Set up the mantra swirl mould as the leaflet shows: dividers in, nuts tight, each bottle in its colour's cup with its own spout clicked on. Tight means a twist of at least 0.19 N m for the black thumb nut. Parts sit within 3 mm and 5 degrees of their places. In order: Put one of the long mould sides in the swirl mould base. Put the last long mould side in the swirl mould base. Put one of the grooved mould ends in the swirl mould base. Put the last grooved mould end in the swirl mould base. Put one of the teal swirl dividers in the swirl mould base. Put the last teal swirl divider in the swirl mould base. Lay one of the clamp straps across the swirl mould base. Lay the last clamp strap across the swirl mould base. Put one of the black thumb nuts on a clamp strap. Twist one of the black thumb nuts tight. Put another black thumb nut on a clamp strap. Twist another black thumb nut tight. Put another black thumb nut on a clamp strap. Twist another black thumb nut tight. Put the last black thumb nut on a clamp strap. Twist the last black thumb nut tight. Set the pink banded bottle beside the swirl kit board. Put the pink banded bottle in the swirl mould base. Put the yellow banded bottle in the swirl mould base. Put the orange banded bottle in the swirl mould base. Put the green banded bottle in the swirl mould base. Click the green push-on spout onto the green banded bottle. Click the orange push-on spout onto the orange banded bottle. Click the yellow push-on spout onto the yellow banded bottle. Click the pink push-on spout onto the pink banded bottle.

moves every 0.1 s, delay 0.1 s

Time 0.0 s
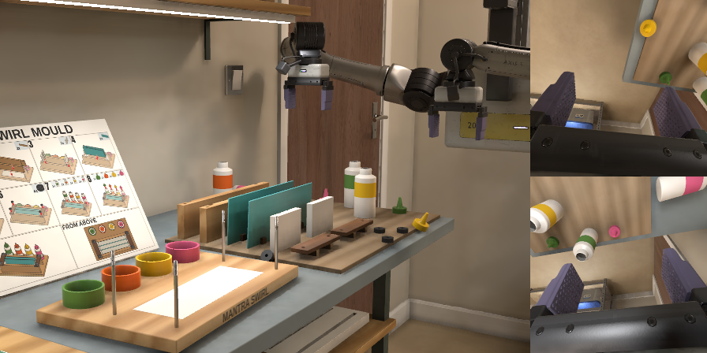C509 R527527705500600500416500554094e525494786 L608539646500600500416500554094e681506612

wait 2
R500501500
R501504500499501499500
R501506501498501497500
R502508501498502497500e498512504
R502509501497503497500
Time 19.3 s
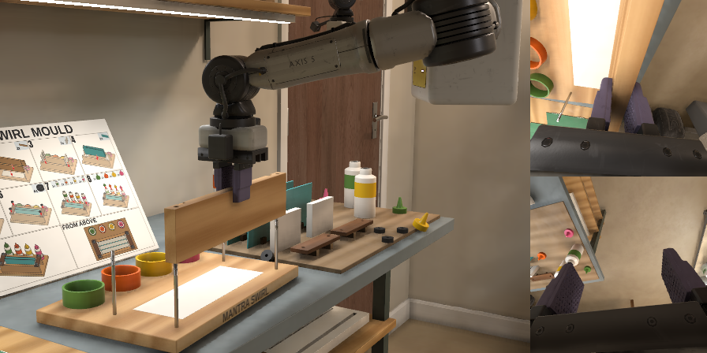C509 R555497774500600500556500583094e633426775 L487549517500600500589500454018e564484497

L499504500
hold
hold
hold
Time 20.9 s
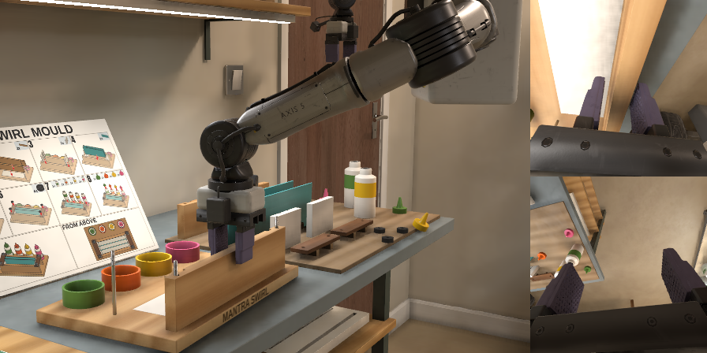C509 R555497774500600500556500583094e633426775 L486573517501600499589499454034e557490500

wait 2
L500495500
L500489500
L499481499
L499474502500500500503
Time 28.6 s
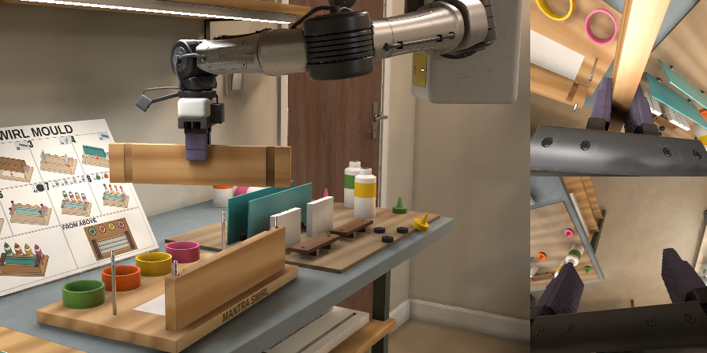C509 R555497774500600500556500583094e633426775 L468541575500600501506499600018e528490519

L494491454500467500500
L494492455500467500500
L494492455499467500500
L494492455499467500500
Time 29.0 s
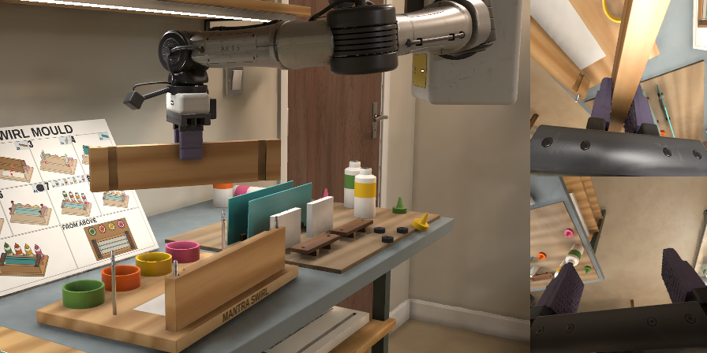C509 R555497774500600500556500583094e633426775 L466538554500600501456499590018e536488512

L495493459500467500500
L496498464500469500500e508496494
L496507469500477500500e506498496
L497516475500486500500e504504498
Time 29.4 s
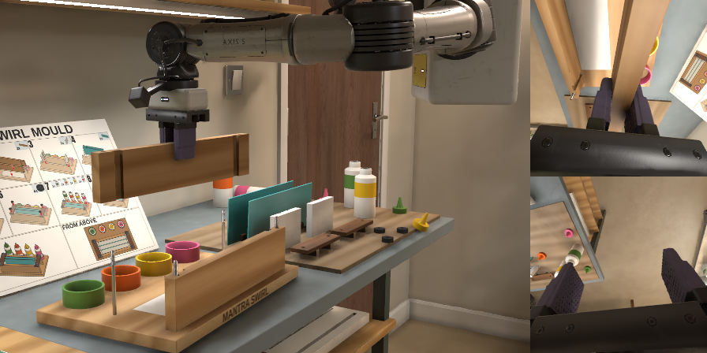C509 R555497774500600500556500583094e633426775 L464536538500600501421500562018e540487509

L499524486499493500500e501507500
L499527495e498508502
L499520500e498506502
L500510501
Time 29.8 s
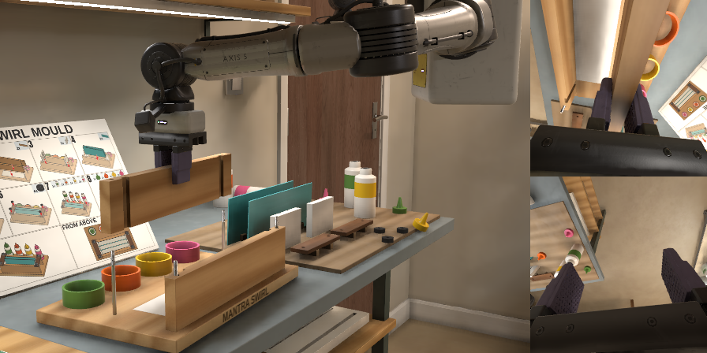C509 R555497774500600500556500583094e633426775 L463546529500600500411500545018e541489509

L500503500
hold
hold
hold
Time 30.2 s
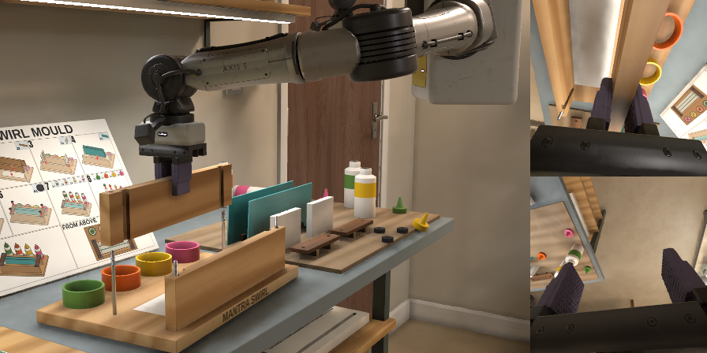C509 R555497774500600500556500583094e633426775 L463549529500600500411500546018e541490509

L500503500501500500500
L499507499
L499508499501500500500
L500507500
hold
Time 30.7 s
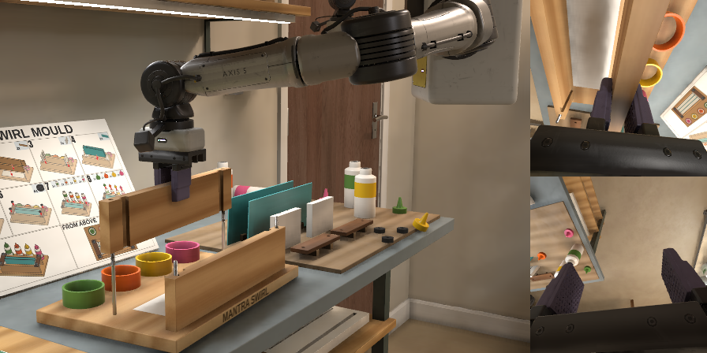C509 R555497774500600500556500583094e633426775 L462552529500600501411499546018e541491509

L500501500
hold
hold
L500510500
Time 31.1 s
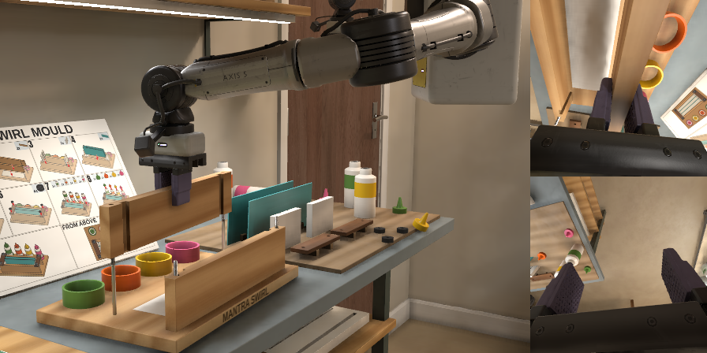C509 R555497774500600500556500583094e633426775 L463553529500600501411499546018e541492509

L500522500
L500530500
L500532500
L500532500
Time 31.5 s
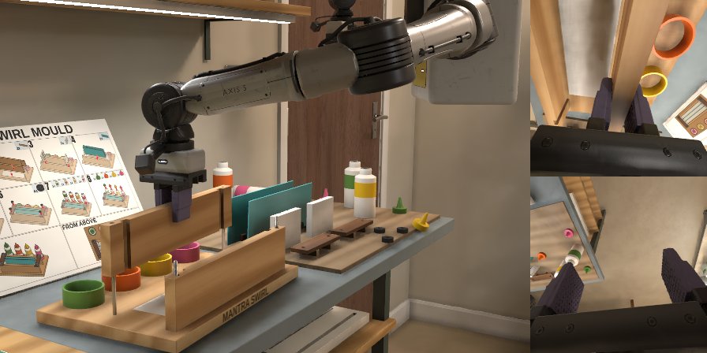C509 R555497774500600500556500583094e633426775 L463561529500600501411499545018e540495511

L500529500500500500516
L500521500
L500511500
L500504500
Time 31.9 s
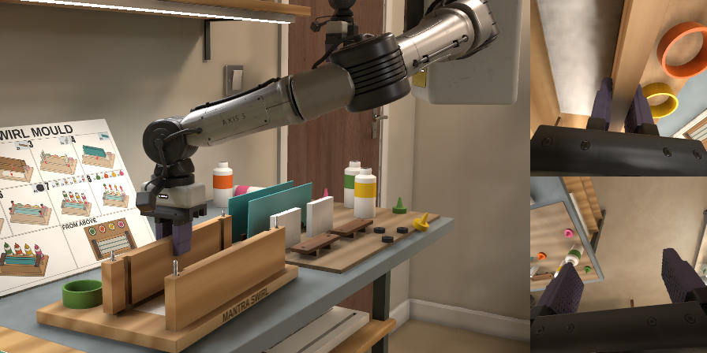C509 R555497774500600500556500583094e633426775 L463574529500600501411499545018e538501513

hold
hold
hold
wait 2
L500495500
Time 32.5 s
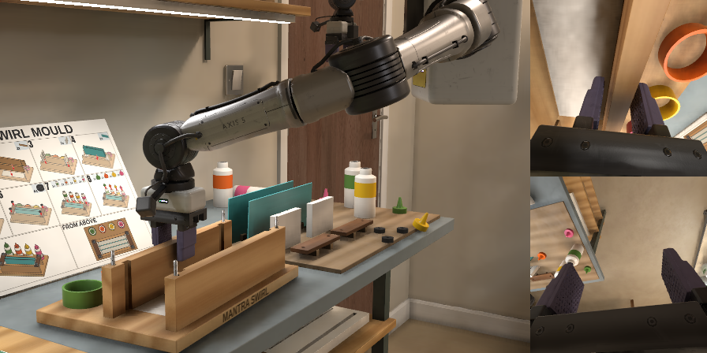C509 R555497774500600500556500583094e633426775 L463575529500600502411499546034e538501513

L500489499
L500481499e503488495
L501475502500500500497
L508470513
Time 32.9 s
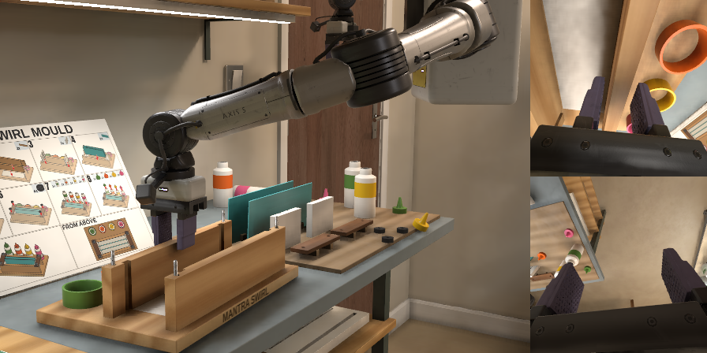C509 R555497774500600500556500583094e633426775 L463571529500600502411499546034e539499512

L517470527500501500500
L525479537
L530488545500501499500
L533493551500502499500
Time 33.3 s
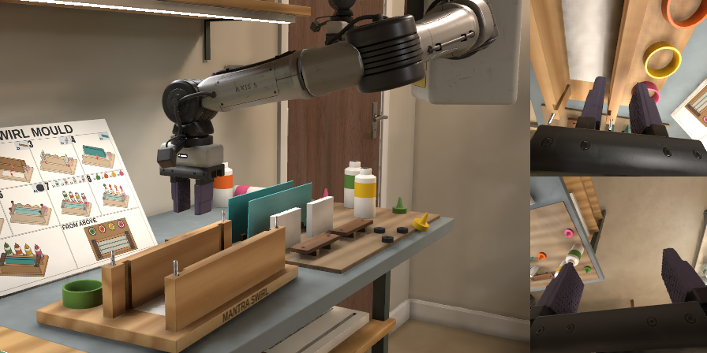C509 R555497774500600500556500583094e633426775 L469559539499600501411499546031e543494508

L535495553e501498499
L535495554501502500500
L536494555
L536495555500502499500
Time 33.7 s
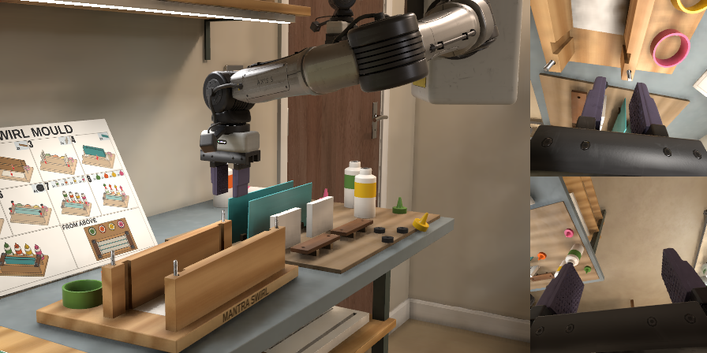C509 R555497774500600500556500583094e633426775 L486555565499600501413499549031e544493508

L536495555
L535494555500501500500e479507516
L535494553500502500500e475507521
L532496548
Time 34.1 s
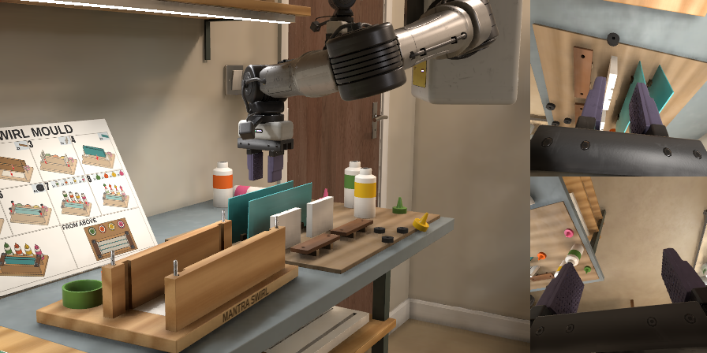C509 R555497774500600500556500583094e633426775 L501553589499600501414499551031e537496513

L527501542500501499500
L520512530500501499500
L512522519
L507520509
